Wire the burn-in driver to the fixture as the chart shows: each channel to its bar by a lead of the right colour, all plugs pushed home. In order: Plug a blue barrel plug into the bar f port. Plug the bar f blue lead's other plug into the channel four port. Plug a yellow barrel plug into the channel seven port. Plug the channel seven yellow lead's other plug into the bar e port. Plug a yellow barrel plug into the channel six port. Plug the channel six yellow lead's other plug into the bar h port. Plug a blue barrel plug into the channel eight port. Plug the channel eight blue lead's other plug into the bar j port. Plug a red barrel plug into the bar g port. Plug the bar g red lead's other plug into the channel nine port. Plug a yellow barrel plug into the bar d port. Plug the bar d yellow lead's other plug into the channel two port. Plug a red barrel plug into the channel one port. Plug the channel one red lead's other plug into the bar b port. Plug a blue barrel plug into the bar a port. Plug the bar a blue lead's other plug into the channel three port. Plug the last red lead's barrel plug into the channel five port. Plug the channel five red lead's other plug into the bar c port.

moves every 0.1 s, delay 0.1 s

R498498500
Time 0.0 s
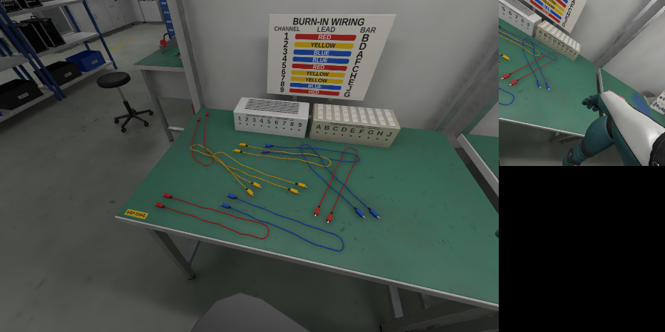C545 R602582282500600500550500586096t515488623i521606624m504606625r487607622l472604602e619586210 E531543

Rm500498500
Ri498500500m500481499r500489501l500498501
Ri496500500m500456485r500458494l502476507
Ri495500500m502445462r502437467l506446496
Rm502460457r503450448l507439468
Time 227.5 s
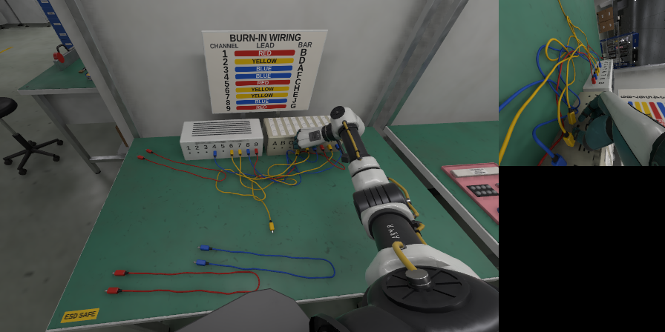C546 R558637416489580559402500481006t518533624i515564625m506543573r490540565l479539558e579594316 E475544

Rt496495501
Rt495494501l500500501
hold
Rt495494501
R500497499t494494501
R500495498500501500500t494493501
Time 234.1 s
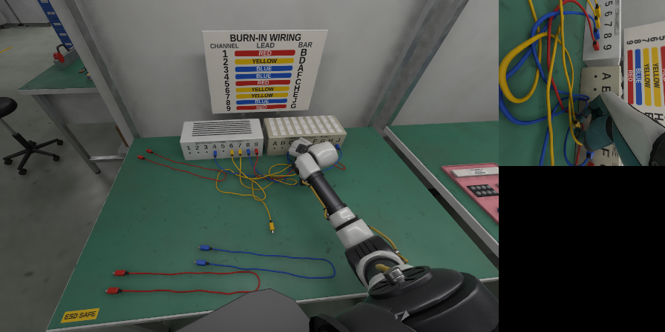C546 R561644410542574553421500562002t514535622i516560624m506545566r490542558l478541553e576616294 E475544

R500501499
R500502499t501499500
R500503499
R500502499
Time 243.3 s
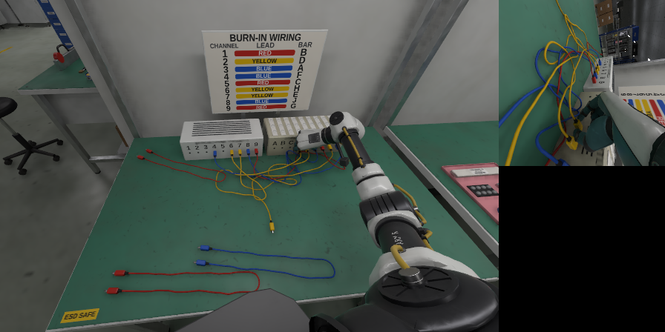C546 R558638414492580560401500487007t514532624i517563625m507544566r490542558l478541552e582597312 E475544

R500498498t501498500m500500502l500500503
R500497497t501495500i500502500m500500502r500500502l500500502
R500492495499498499500t501494500i499502500m500500502r500500502
R501486491498495498500t501494501i499502500r500500502l500500502
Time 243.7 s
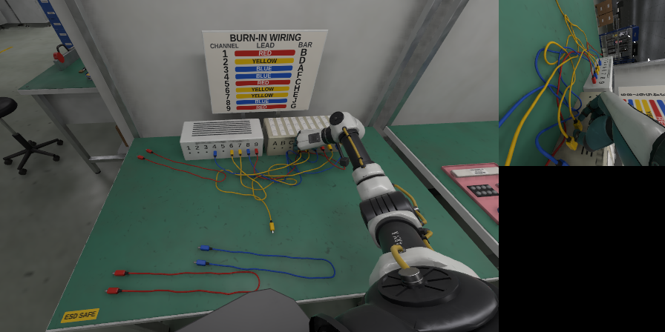C546 R558638414492580560401500486009t515530624i516565625m507543571r490541563l478540557e583596312 E475544

R501478483495493497500t501495501m500500502r500500502
R500474475491492497500t500497501m500500502l501500501
R497476464484494498500t500501500m500501502
R494482455478497500500l501499501
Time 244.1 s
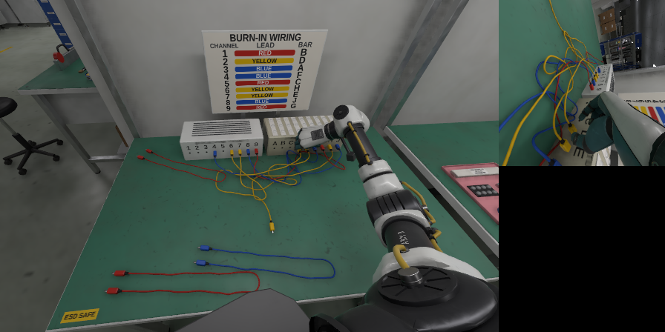C546 R559630407490585552403502477015t515525625i515567625m507543573r490541565l478540558e588593311 E475544

R491490451474500500500
R490496451472502500500
R488502452471503500500
R488505452471504500500
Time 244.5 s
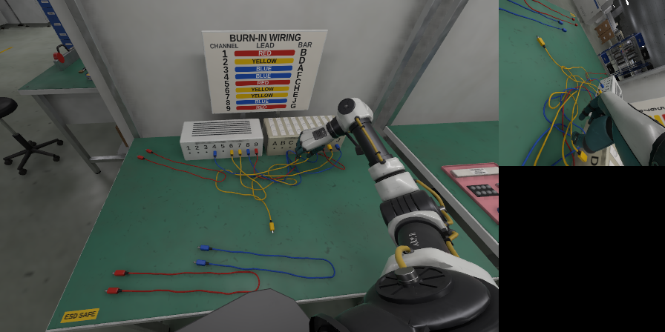C546 R555628388490597520403495478014t516526625i515567625m507544574r490541566l479539559e592592308 E475544

R488507452471505499500
R488507452471506498500
R488508453470507497500
R489508456471507496500
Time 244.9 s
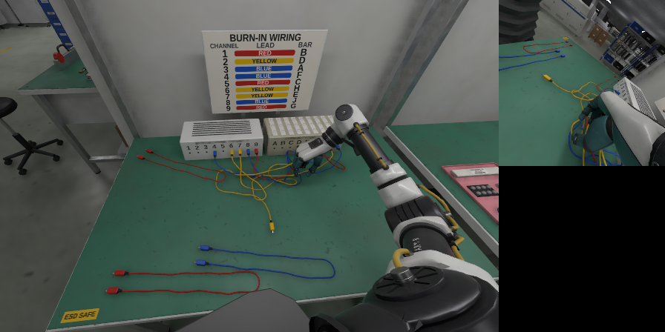C546 R551631365493597478401491490014t516526625i515567625m507544574r490541566l479539559e594594305 E475544

R490509460473508495500
R491507466476509494500
R494505475480509495500
R496503484485509496500
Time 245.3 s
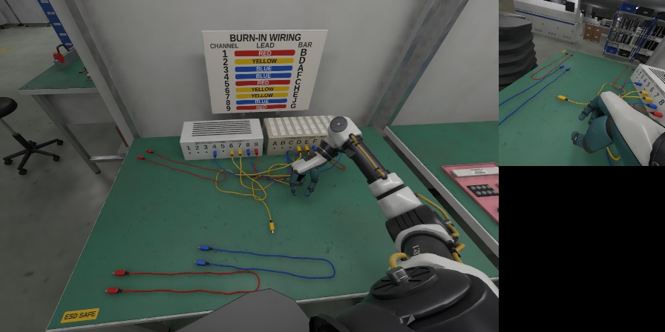C546 R548634352496587450400496502014t516526625i515567625m507544574r490541566l479539559e595597301 E475544

R498501492492506497500
hold
hold
R499498499500500500500
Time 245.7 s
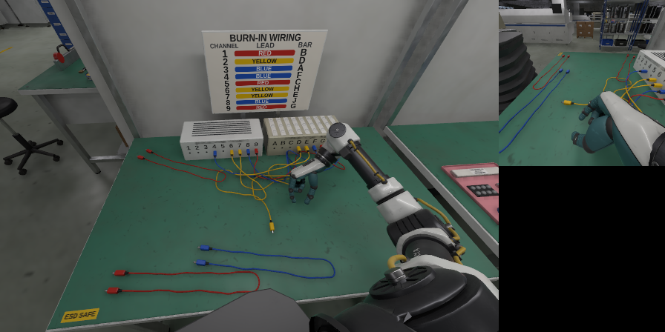C546 R548635349495581442400500509014t516526625i515567625m507544574r490541566l479539559e595597301 E475544

hold
B498501505
R500498499 B491505519
B482509537
B477512549
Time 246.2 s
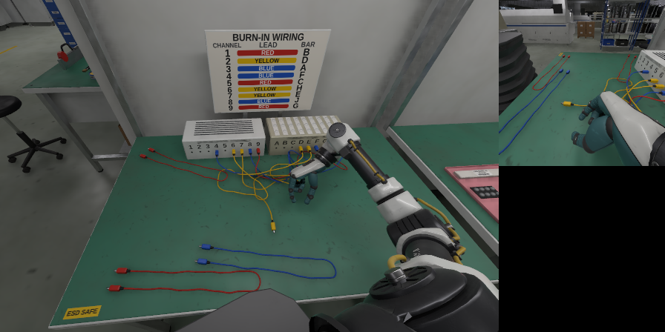C546 R547635348495581441400500509014t516526625i515567625m507544574r490541566l479539559e594597299 E475544

B476513550
B480511541
B489506524
hold
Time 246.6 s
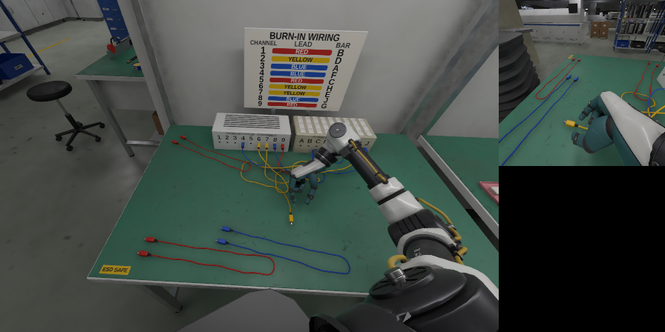C546 R548634349495581442400500509014t516526625i515567625m507544574r490541566l479539559e595598302 E475544

hold
hold
hold
hold
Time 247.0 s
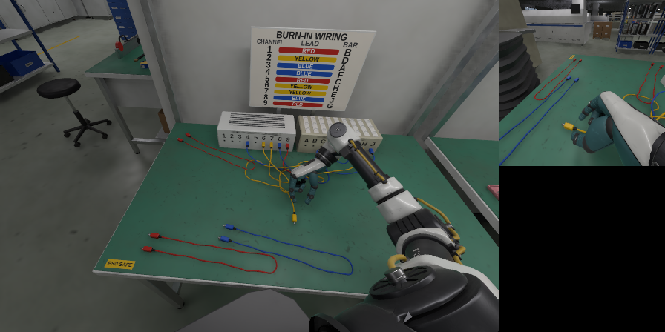C546 R548635349495581441400500509014t516526625i515567625m507544574r490541566l479539559e595597300 E475544

hold
hold
hold
hold
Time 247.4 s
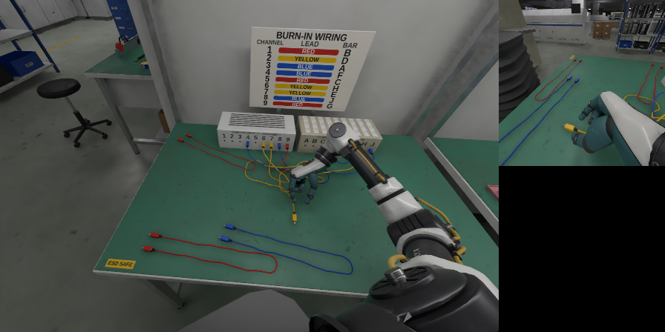C546 R548635349495581442400500509014t516526625i515567625m507544574r490541566l479539559e595597301 E475544

hold
hold
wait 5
R497504493500501500500i500501500
R494510488
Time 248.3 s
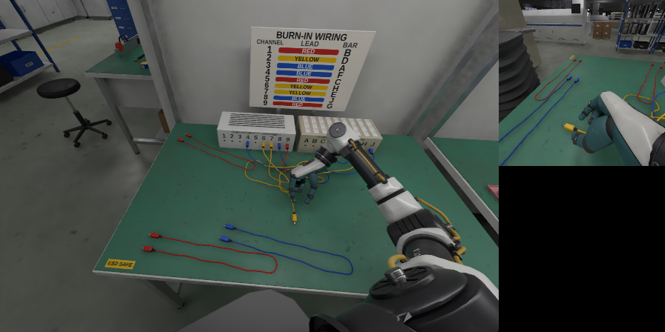C546 R547635348495581442400500510014t516526625i515567625m507544574r490541566l479539559e595597300 E475544

R493517483500502500500
R493520484500503500500
R494520487
R495518491
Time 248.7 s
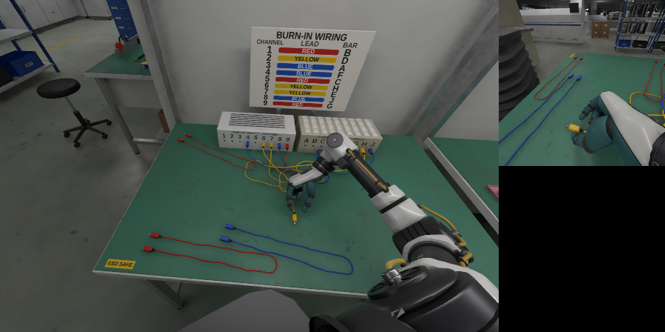C546 R545642343493581441401500512014t516526625i515568625m507544574r490541566l479539559e597600295 E475544

R497513495
R499509498
R499504499
R499501499
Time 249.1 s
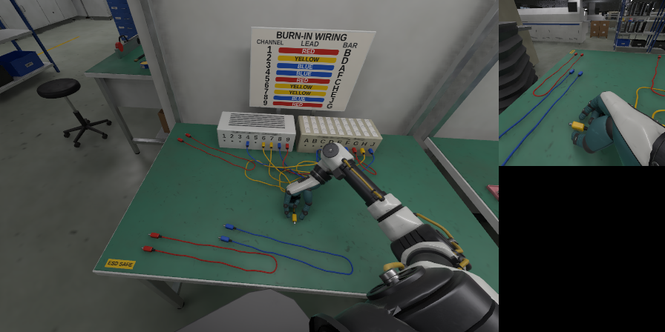C546 R544647342493581441401500513014t516526625i515568625m507544574r490541566l479539559e596602294 E475544

Rt499500500
Rt499501500i500498500
Rt499506499i500494499m500500499
Rt500512497i501489497m500500497r500500497l500500498
Rt500516496i502486496l501500497
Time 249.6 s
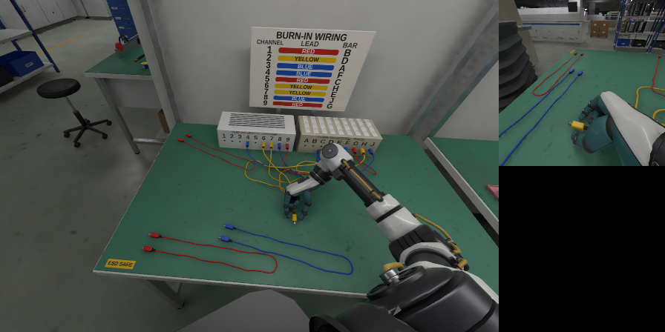C546 R544648342493581442401500513010t516529624i515564625m507544574r490541565l479539559e596602294 E475544

Rm500500497r500500497
Rt500506498i501494498m500500497r500500497l501501498
Rt500502500i500498500m500500497l500500498
Rt500501500i500499500m500500497r500500497l500500498
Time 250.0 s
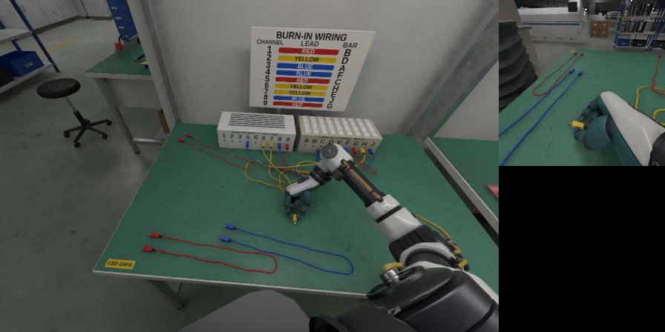C546 R544648342493581442401500513001t516535623i516559624m507544570r490541562l479540556e596602294 E475544

Rt500501500i500499500m500500497l500500498
Rt500503500i500497500m500500497r500501498l500501498
hold
Rl500501499
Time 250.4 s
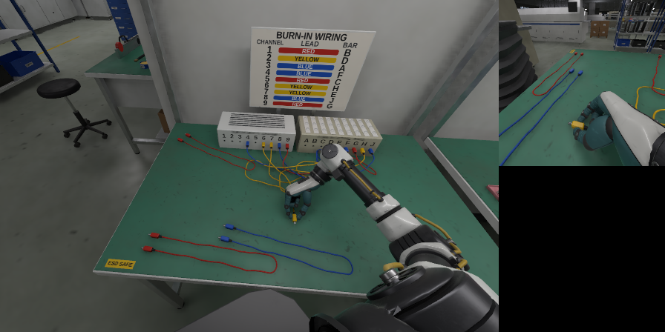C546 R544648342493581442401500513002t516534624i516560625m507544566r490541559l479540553e596602294 E475544

Rt500505498i501495498r500501499
Rt500506498i501493498m500501498r500501498l500501499
R499495499t501511496i502489496
R499487499500498501500t500508498i501492498
R499476500500497500500t500509497i501492497r500501499l500500499
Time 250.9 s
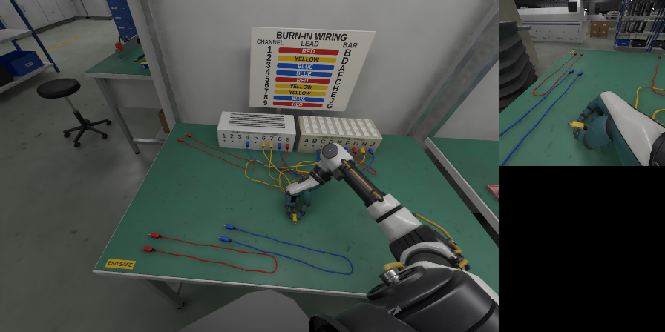C546 R544646342493581441401500512002t516535623i516559625m507545564r490542557l478542552e596602294 E475544

R499464501500497499500m500500499
R500458505498502494500i502491497
R501457511495510487500
R503465517492519481500
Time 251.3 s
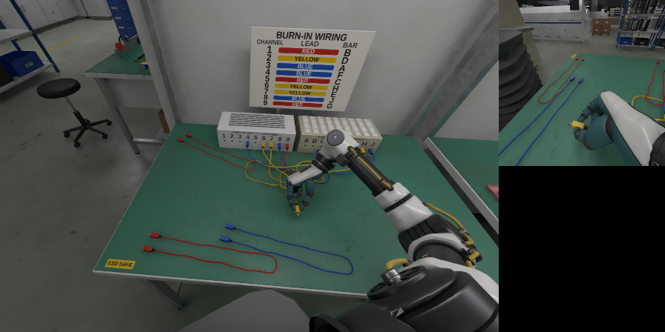C546 R545632344498580439401508515002t515535623i516559625m507545563r490543556l478541551e599595298 E475544

R505476521492526478500
R506488522494529478500t501512497i501488496
R507495522495530478500t502509498i501490497
R507498521495531479500t502512497i502488496
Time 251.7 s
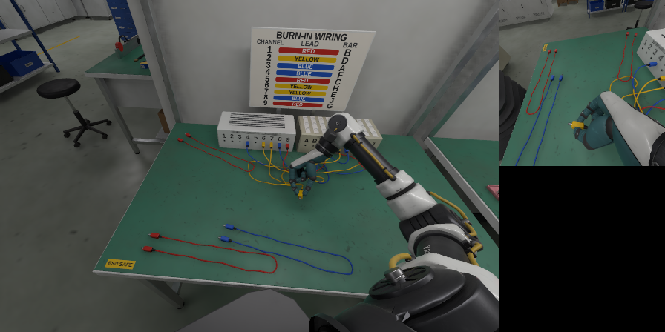C546 R547625352497574433420538547001t515535624i516559625m507545563r490543556l478541551e599593301 E475544

R507499520496532480500t502514495i502486495
R507500517497531481500t502517494i503483494
R506500514498528483500t502519493i503481492
R505500510499524485500t503521491i504479490
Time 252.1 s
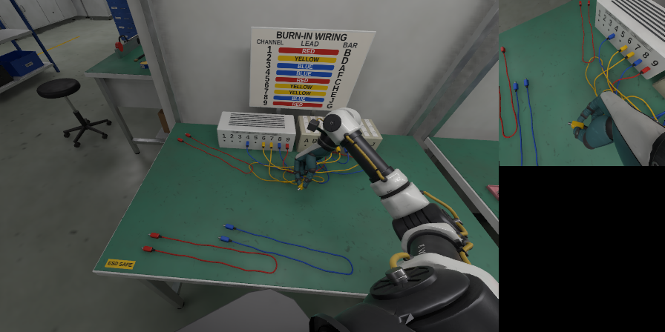C546 R550626360487573433457557570001t516536624i517558625m507545563r490543556l478541551e596595302 E475544

R503499507499519488500t503522491i503478490
R501499503500512492500
R499498500500506496500t502515494i503485494r499500499
Rt501508497i501492497
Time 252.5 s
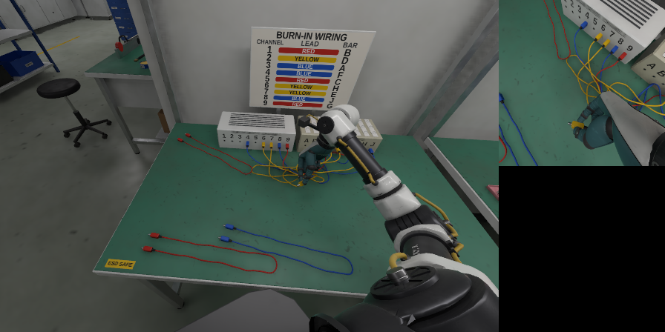C546 R551626362483575435479561576001t516536624i516558625m507545563r490543556l478541551e594597303 E475544

hold
R500499499i501491497
B501501500
B506505504
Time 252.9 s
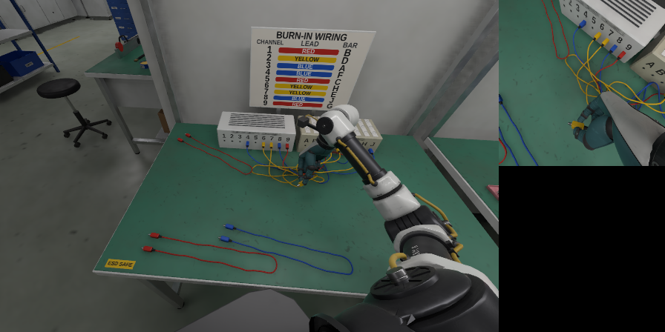C546 R550626362483574435479561576001t516535623i516559625m507545563r489543556l478541551e594597303 E475544

B515514512
B525524520
B534533526
B541539530
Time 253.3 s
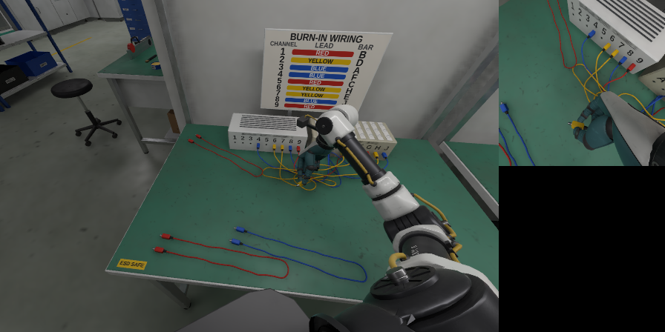C546 R549626362483575436479561576001t516535623i516559625m507545563r489543556l478541551e591597304 E475544

B543542533
B541540532
B538537529
B531530524
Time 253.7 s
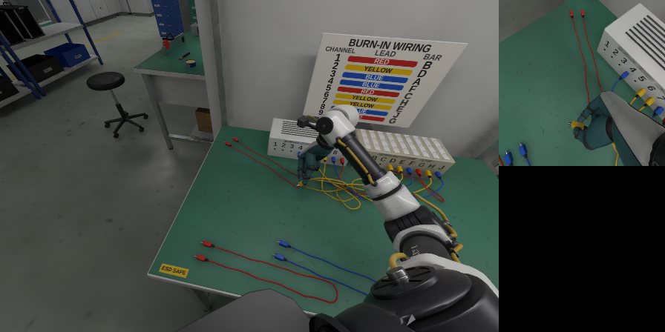C546 R551626362484574435479562576001t516535623i516559625m507545563r489543556l478541551e595597302 E475544

B521520517
B511510509
hold
hold
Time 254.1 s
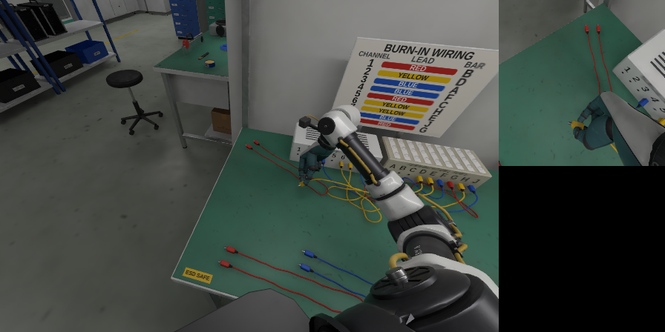C546 R552626362484574435479562576001t516535623i516559625m507545563r489543556l478541551e597596301 E475544

hold
hold
hold
hold
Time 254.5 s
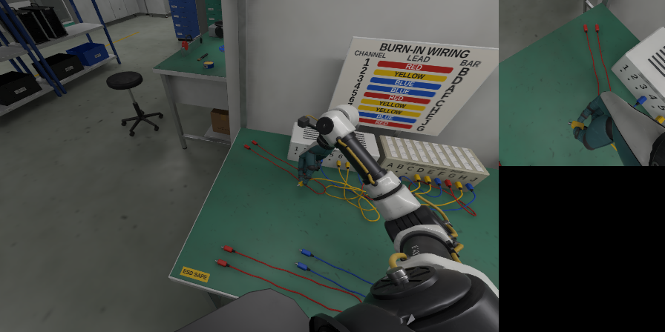C546 R550626362483574435479561576001t516535623i516559625m507545563r489543556l478541551e594597303 E475544

hold
hold
hold
hold
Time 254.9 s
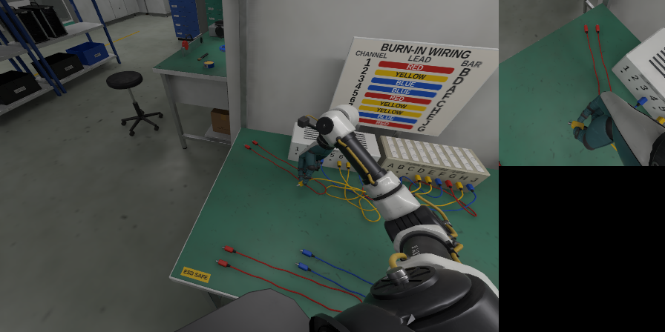C546 R551626362483574435479561576001t516535623i516559625m507545563r489543556l478541551e594597303 E475544

hold
R498497499504500496500
R498496499509501491500
R499496502512507487500
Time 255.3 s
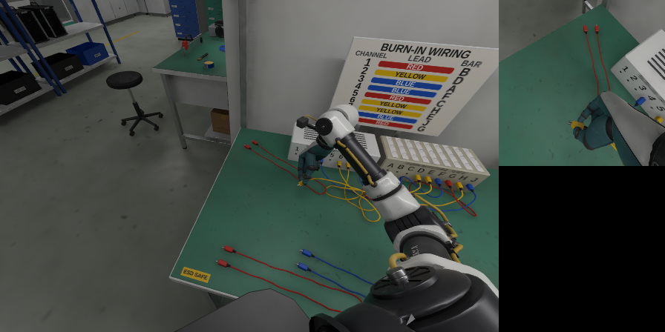C546 R550626362487579439482558579001t516535623i516559625m507545563r489543556l478541551e594598302 E475544

R501496506514515486500t501510497i502489496
R503496510515523487500t501512496i502486495
R504496512516528488500t501515495i503484494
R504496514516531491500t501517494i503482493
